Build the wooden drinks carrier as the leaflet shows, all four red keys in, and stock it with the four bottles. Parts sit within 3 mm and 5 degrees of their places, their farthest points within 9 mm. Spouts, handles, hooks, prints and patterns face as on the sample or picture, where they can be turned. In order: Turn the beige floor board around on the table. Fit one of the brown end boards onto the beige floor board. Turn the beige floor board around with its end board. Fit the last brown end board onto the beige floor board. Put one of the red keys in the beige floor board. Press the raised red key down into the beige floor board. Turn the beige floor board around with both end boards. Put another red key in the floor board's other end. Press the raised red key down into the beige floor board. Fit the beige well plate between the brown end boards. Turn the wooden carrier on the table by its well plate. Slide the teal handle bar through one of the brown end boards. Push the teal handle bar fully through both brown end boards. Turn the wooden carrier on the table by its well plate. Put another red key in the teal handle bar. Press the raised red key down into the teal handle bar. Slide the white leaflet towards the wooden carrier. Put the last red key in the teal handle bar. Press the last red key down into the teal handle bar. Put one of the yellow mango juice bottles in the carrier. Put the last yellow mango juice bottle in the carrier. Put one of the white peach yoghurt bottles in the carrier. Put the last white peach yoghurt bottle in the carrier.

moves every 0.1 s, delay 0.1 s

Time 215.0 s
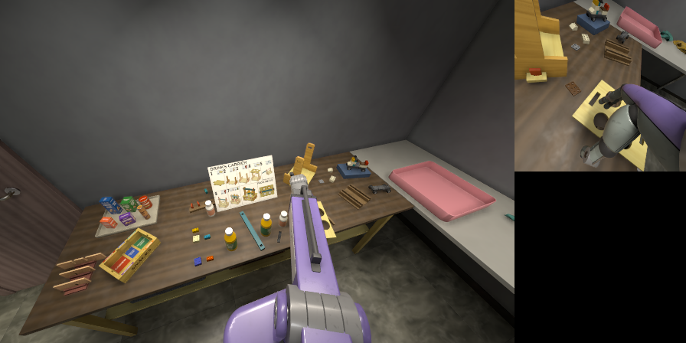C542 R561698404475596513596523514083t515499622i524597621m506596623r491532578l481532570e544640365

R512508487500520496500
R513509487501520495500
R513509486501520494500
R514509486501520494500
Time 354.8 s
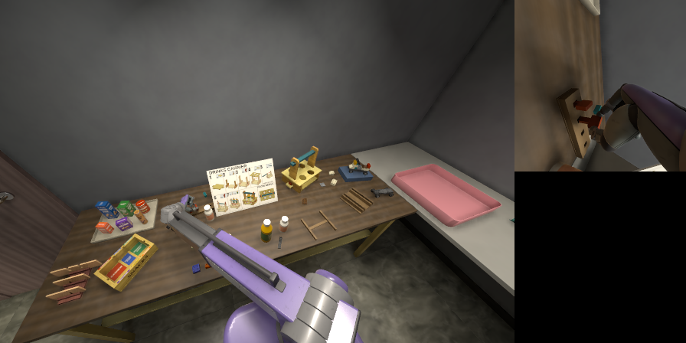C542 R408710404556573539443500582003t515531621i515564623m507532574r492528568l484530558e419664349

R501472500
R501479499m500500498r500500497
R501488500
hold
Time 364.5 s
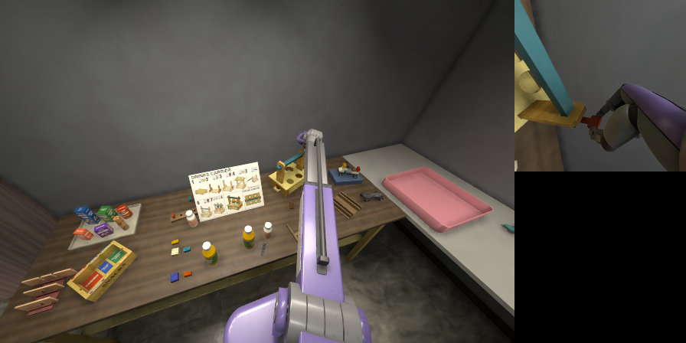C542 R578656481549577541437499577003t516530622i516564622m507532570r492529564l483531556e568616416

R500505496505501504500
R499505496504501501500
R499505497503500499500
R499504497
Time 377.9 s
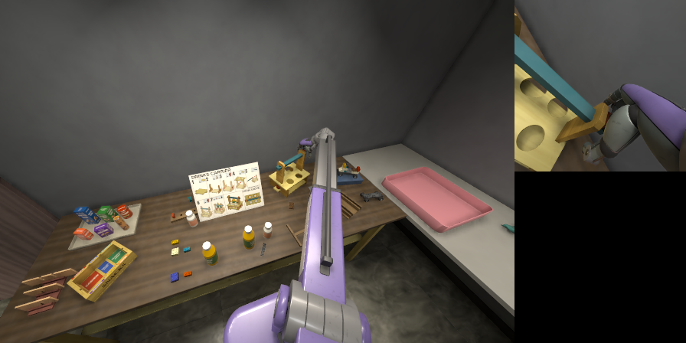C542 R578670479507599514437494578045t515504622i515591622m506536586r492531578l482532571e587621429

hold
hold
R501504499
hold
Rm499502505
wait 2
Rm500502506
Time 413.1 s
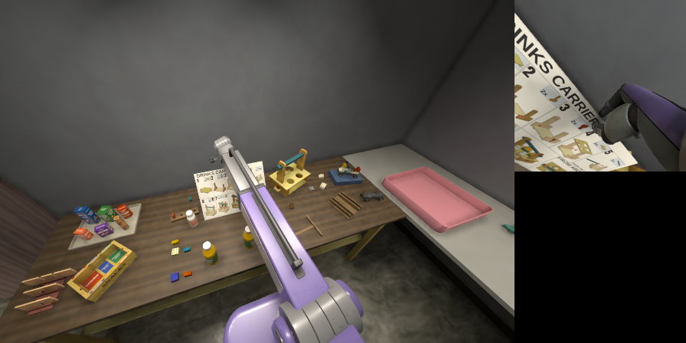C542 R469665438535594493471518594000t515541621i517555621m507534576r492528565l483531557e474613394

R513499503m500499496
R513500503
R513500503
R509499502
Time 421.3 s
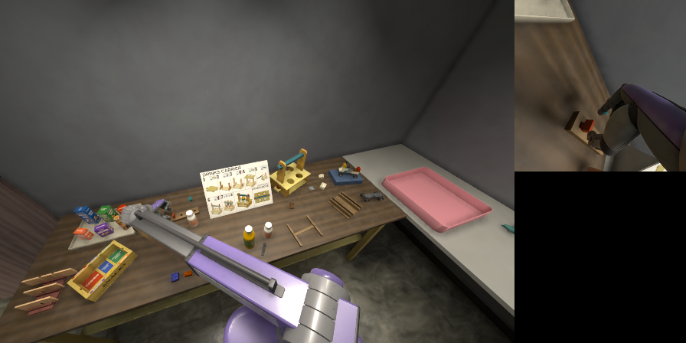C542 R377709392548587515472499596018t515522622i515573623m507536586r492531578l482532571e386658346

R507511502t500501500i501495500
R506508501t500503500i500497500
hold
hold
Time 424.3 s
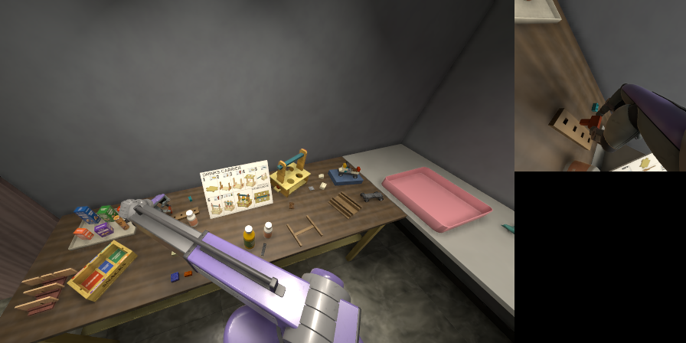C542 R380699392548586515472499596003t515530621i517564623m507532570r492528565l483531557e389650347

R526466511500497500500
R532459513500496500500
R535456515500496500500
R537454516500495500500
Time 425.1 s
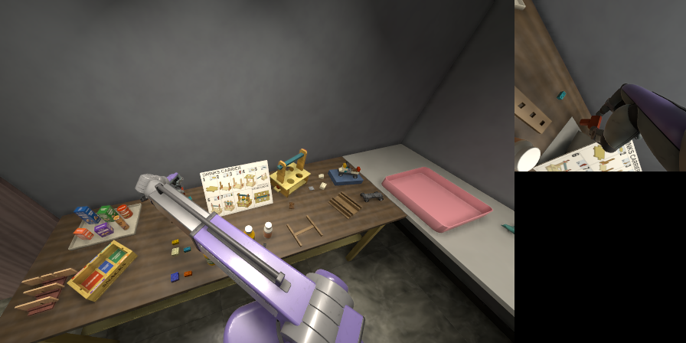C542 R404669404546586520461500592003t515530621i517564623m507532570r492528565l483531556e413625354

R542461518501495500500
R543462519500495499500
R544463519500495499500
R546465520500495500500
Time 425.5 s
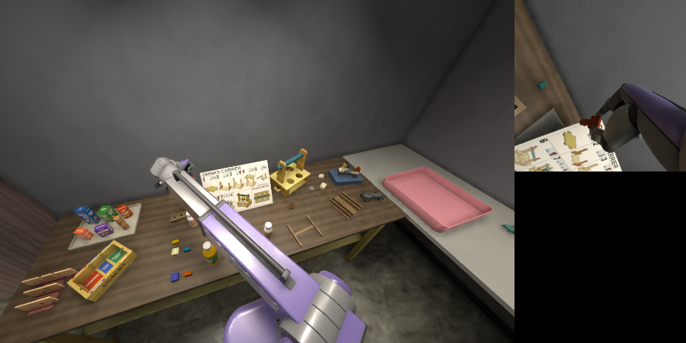C542 R420654411545586523455500589003t515530621i517564623m507532570r492528565l483531556e430612359

R547467520500495500500
R547469521500494500500
R547472521500494500500
R546476520500494500500
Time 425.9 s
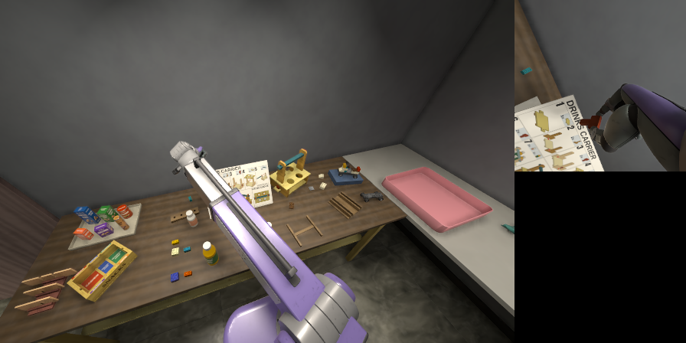C542 R438641419543586526448500585003t515530621i517564623m507532570r492528565l483531556e448601364

R538482516501496499500t507532484r499501498
R527487512501497499500
R516492506
hold
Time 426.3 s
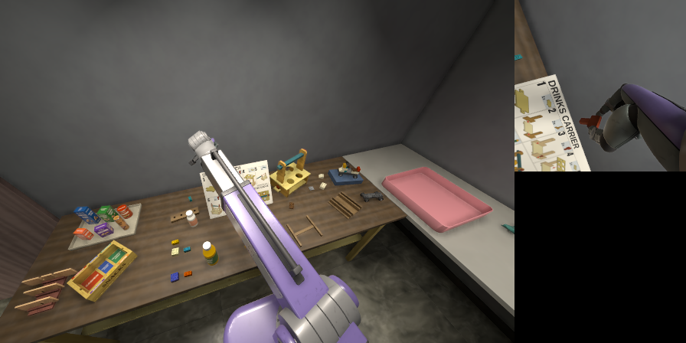C542 R451635425542586529443500582003t518530621i516564622m507532570r492528564l483531556e462595369

Rt503532484
hold
hold
hold
Rt502532484
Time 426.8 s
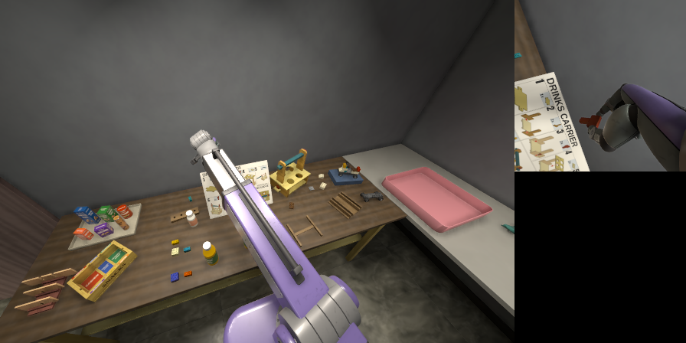C542 R452635426542586529443500582003t518530621i516564622m507532570r492528564l483531556e463595370

B500493500
B499482500
R504499501 B498468500
B497456500
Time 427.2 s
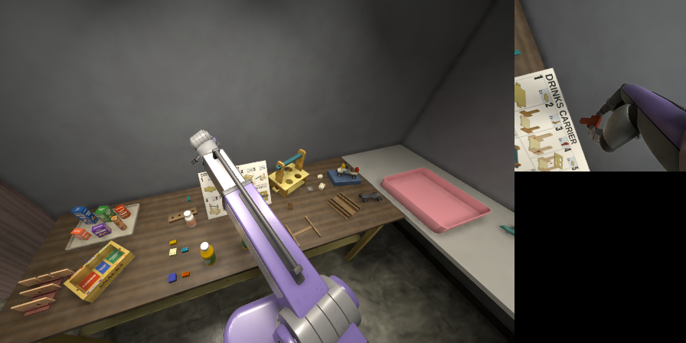C542 R454630421542586529444500583003t517530621i516564622m507532570r492528564l483531556e464590365

Rt502532485i506465485 B497447500
B497440500
B496436500
B496435501
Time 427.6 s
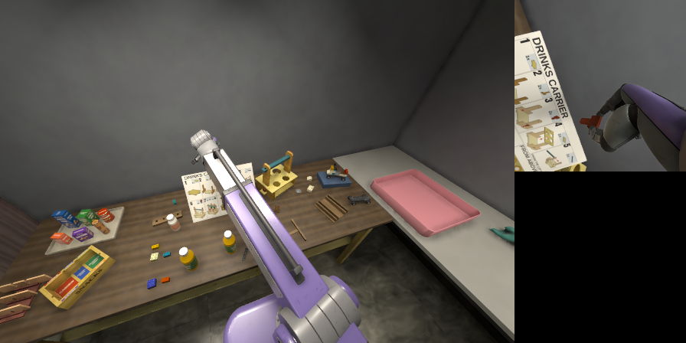C542 R450630427542586529443500582003t517530621i515564622m507532570r492528564l483531556e459591370

B496436501
R501499499 B497442500
B497449500
B498460500
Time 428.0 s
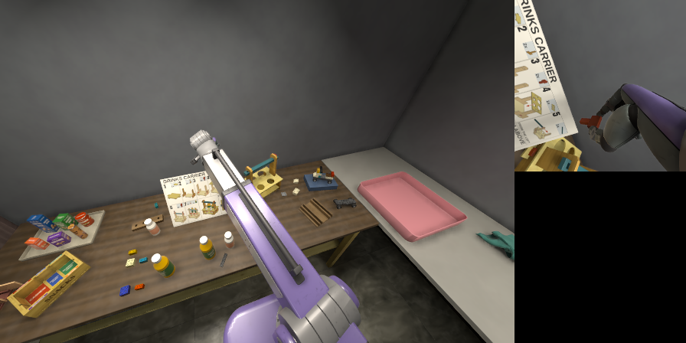C542 R454630427542586529443500582003t517530621i515564622m507532570r492528564l483531556e463591371

B498471500
B499484500
hold
Rt502532485
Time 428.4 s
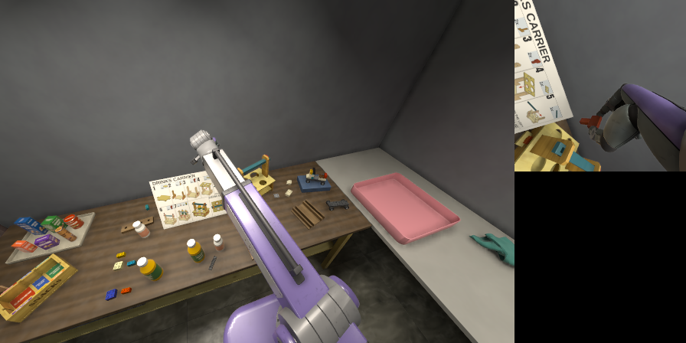C542 R453632426542586529444500583003t517530621i515564622m507532570r492528564l483531556e464593370

hold
hold
hold
hold
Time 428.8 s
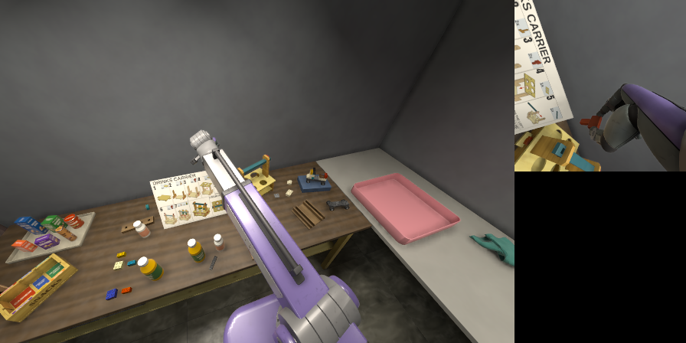C542 R453632426542586529444500583003t515530621i515564622m507532570r492528564l483531556e465593370

hold
R513506499502499500500
R525513498503498499500
R539523499505497499500
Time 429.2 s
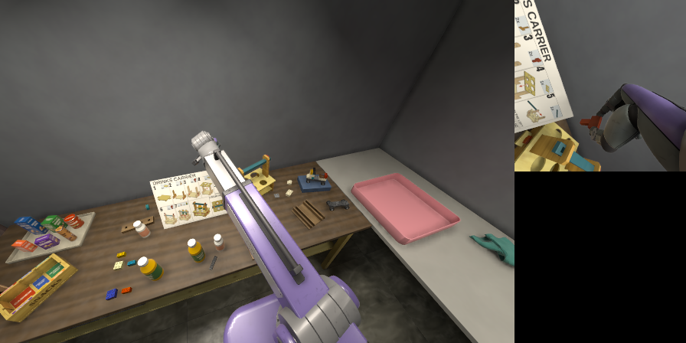C542 R456634426542585530443499582003t515530621i515564622m507532570r492528564l483531556e466593370

R544528501505497499500
R540532505504498500500
R532532508502499500500
R521528509501499500500
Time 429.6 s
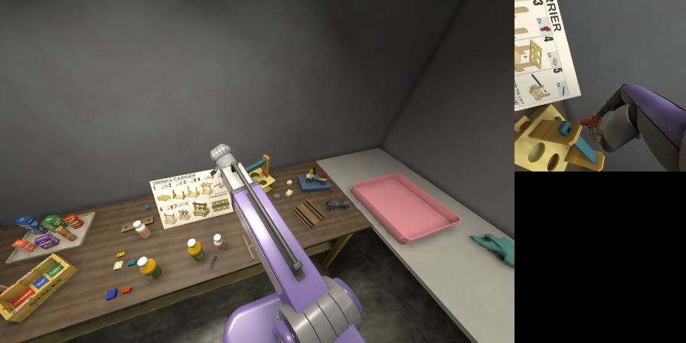C542 R471645427542583536440495580003t515530621i515564622m507532570r492528564l483531556e480604366

R513522508
R507512504
R503504501
hold
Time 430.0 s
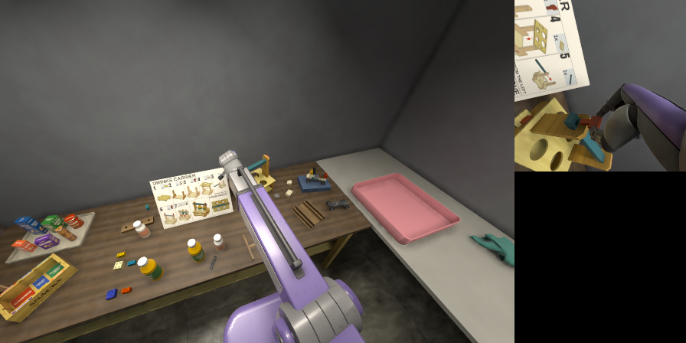C542 R475653430542583537440495579003t515530621i515564622m507532570r492528564l483531556e485612368

R501499500
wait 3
R503502499502499502500
R504504499504499503500
R505505499504499503500
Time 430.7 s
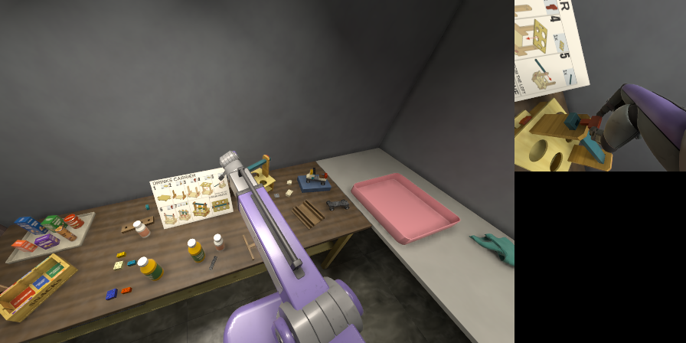C542 R475654430540583539439493579003t515530621i515564622m507532570r492528564l483531556e485613368

R504505500502500502500
R503504500500500502500
R503503500499500502500
R503502499498500501500
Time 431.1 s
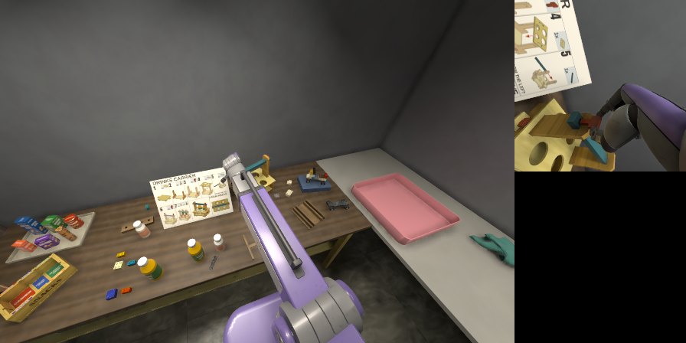C542 R476656430538583541439489579003t515530621i516564622m507532570r492528564l483531556e488616367

R502501500496500501500
R501500502493500500500
R501501504491500501500
R502502505491500503500
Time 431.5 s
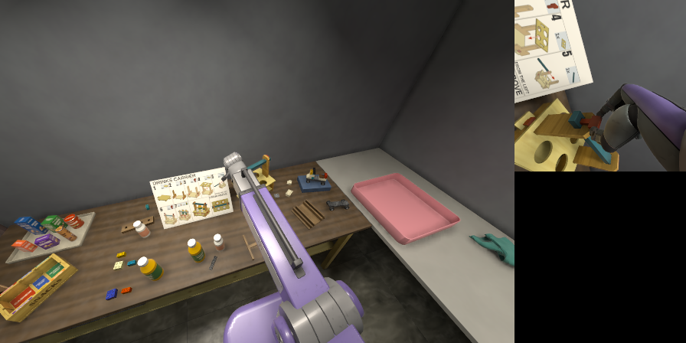C542 R477657430537586535439494579003t515530621i515564622m507532570r492528564l483531556e488615369

R504503504493500505500
R504503502
hold
hold
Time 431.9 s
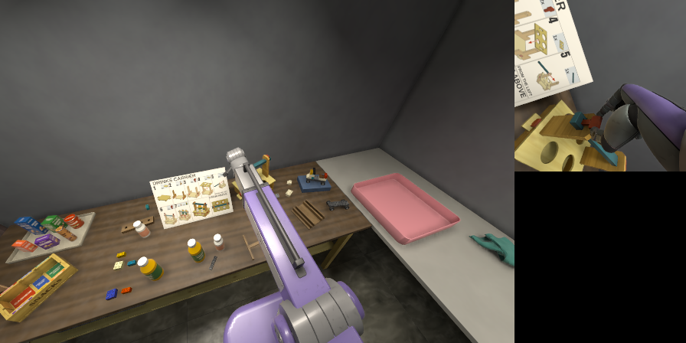C542 R477657432533590528439497579003t514530621i515564622m507532570r492528564l483531556e490613374

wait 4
R502500500
R502499500t504524490i505473490
Rt501509498i501490498r500500499
R501499499t500499500i500501500r500500499
Rr499500500
Rr499500500
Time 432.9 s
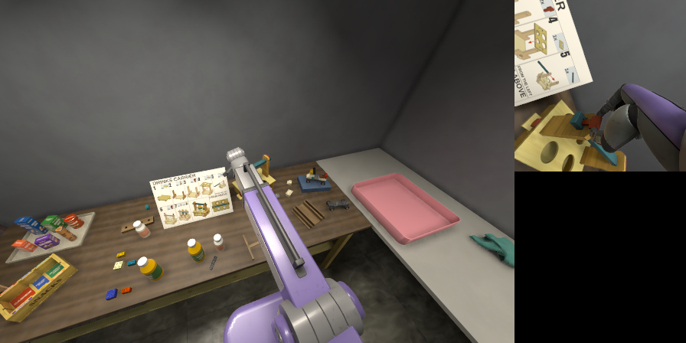C542 R477657431533590528439497580006t514529622i515566623m507532570r492528564l483531556e490613374

Rt500500499i501500500r500500499
Rt500498500i500502500r500500499
Rt500496500i500503500
R501499500499500501500t500496500i499504500
R501499499498499503500t501492500i500508500m500501507r500501505l500499505
R502499499496499506500i499508500m500501506l500500509
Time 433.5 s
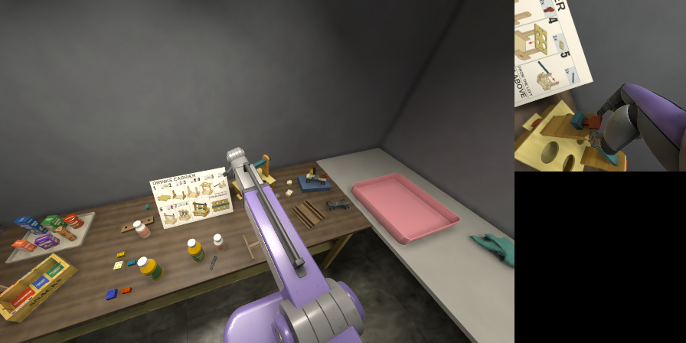C542 R477657431532591527439498579012t513524621i515570623m507532570r492528564l483531556e490613374

R502499498494499509500i500505500m500502511r500503507l500500506
R502499498493499511500t501498501m500501506r500502507l500502509
R502499498493498512500t501500501i500499500r499501507
R503499498493498512500i500499500m499501503
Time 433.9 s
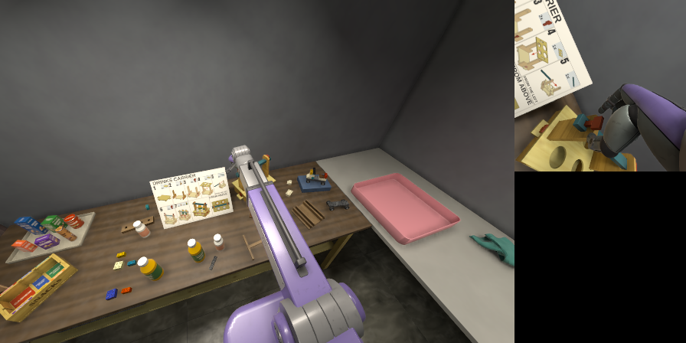C542 R477658431521596521438496579022t515518622i515577623m507534580r492531574l482531566e494612376

R502499498494499510500r500501503
R502499498495499507500m500501503l500501502
R501499499497500504500m500501503
R501499500499500502500m500501503
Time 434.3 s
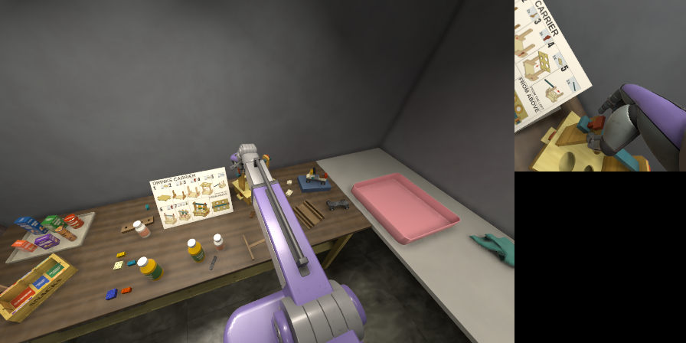C542 R477658430509599514437495578021t515519622i515576623m506534583r492531578l482532570e500611379

Rm500501503
Rm500501502
Rm500501502
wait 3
R501500499
hold
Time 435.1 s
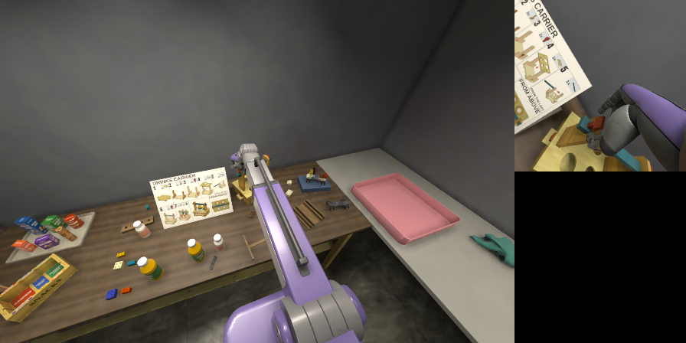C542 R477658430508599513438494578022t515519622i515576623m506536587r492532578l482532570e501611380

hold
hold
R502507500
R502513501
R502515501
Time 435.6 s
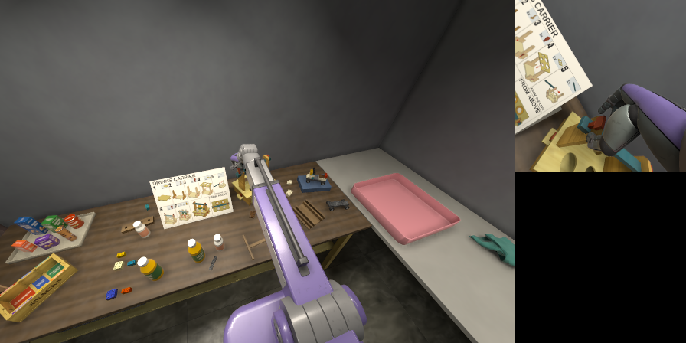C542 R477659430508599513438494578022t515519622i515576623m506536587r492532578l482532570e501612380

R502512500
R502510499
R501510499
R501511499m500501502
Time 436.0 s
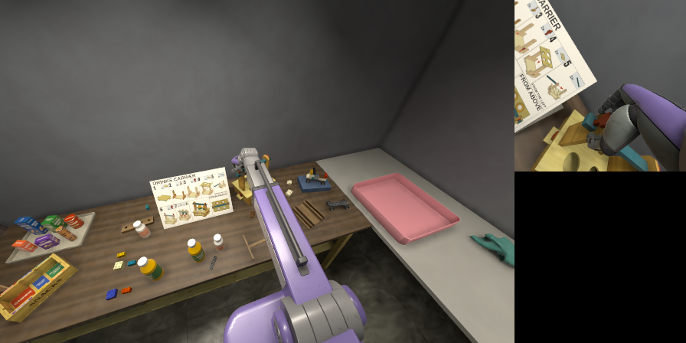C542 R477663430507599513438494578022t515519622i515576623m507536585r492532578l482532570e501616380

R501512499
hold
Rm499501503
R502504500
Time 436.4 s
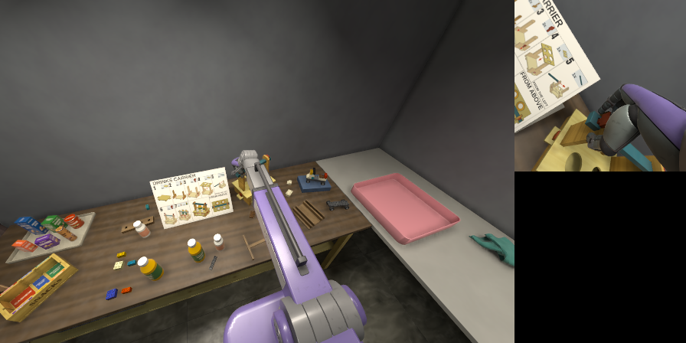C542 R477666430507599514438494578022t515519622i515576623m507536585r492532578l482532570e501618380

Rm499500504
hold
hold
Rm500501505
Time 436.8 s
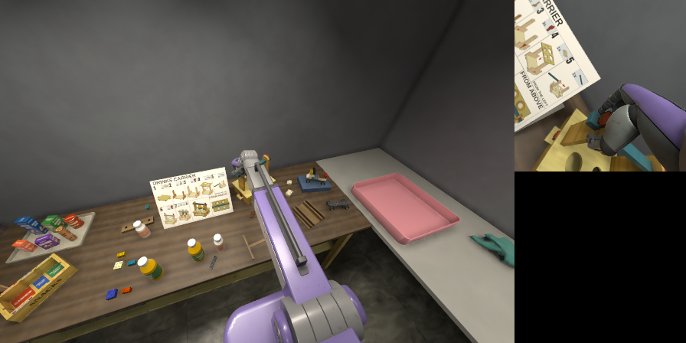C542 R477666431508599514438494578022t515519622i515576623m506536585r492532578l482532570e501618380

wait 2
R501507499m500501505
R501510499
R501510499m500501505
Rm500501506
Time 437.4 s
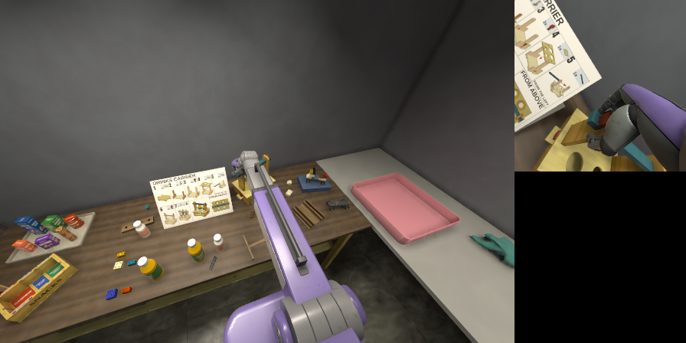C542 R477667431507599514438494578022t515519622i515576623m506536586r492532578l482532570e501619380

hold
Rm500502506
hold
hold
hold
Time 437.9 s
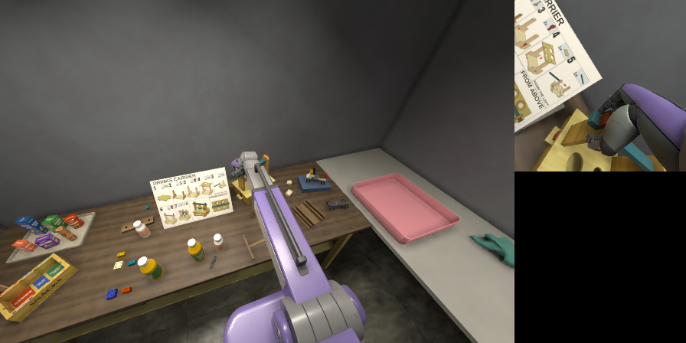C542 R477667431507599515438493578022t515519622i515576623m507536586r492532578l482532570e501620380

R502510501
R502511501m499502506
R502512500
Rm499502507
hold
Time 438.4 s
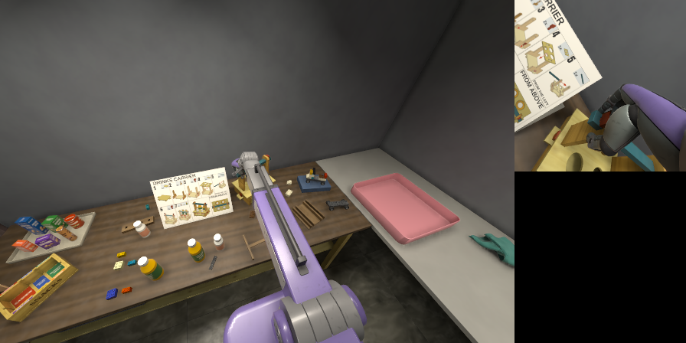C542 R477668431507599515438493578022t515519622i515576623m506536586r492532578l482532570e501620380

hold
Rm500502508
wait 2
R502503500m500502509
R502495500
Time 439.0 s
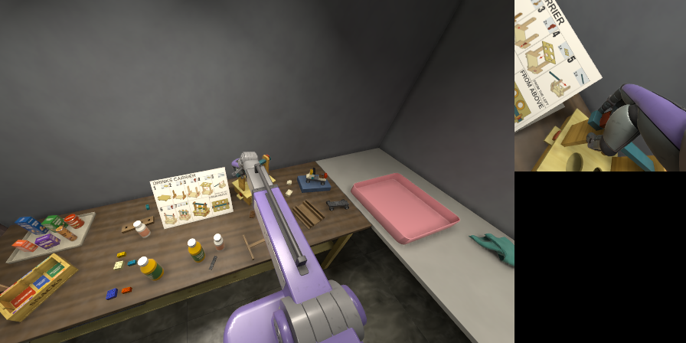C542 R477668431507599515438493578022t515519622i515576623m506536586r492532578l482532570e501620380

R501485500
R501475500m499503506
R501471500m500500499
R501472500m500498496
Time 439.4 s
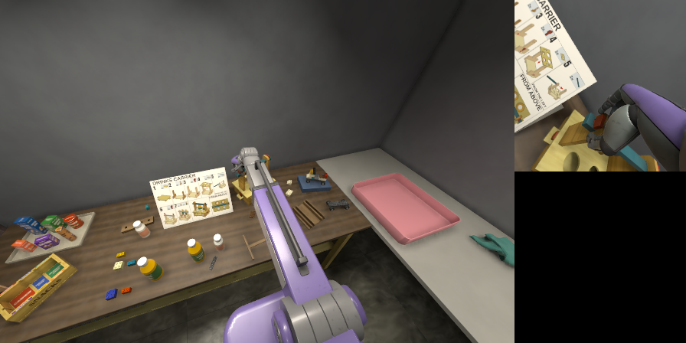C542 R477661430508599513438494578023t515519622i515576623m506538595r492532578l482532570e501615380

R501483499
R501492499m500499497
hold
Rm500500498
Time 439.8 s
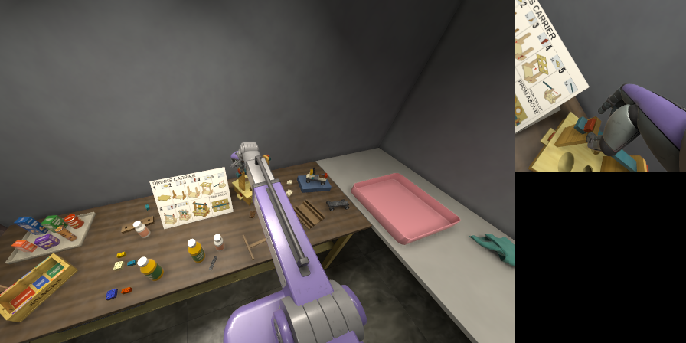C542 R477655430508599513438494578022t515519622i515576623m506537590r492532578l482532570e501609380

hold
Rm500500498
hold
Rm500500498
Rm500500499
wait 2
R505499504497500503500t500504500i500498500
R510500509494500505500t500505500i500496500
R515500515490500508500t500505500
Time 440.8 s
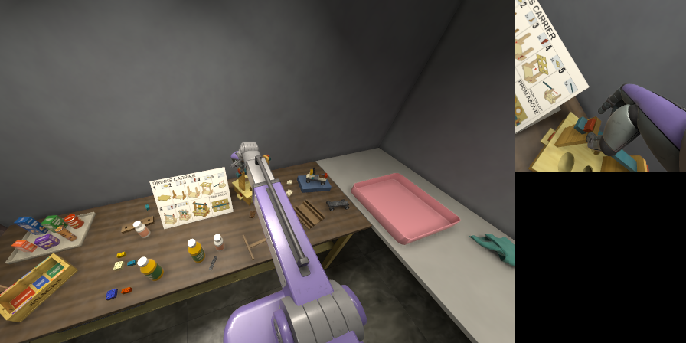C542 R478655430507599512438495578021t515520622i515575623m506537587r492532578l482532570e502609381

R516501516488499509500t500505500i500497500
R514504513490499508500i500498500
R510509509493500506500
R506514504496500503500i500498500
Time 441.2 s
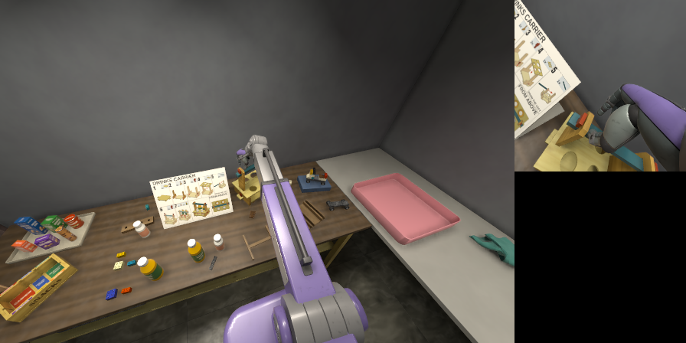C542 R483656436496600498437499578013t515526622i515571623m506537587r492532578l482532570e510609393

R502516500i500498500
R499512497i500499500
R496506496t500508498i500495500m500499499r500499498l501500500
R496501496t500501500i500501500m500499500r500500499
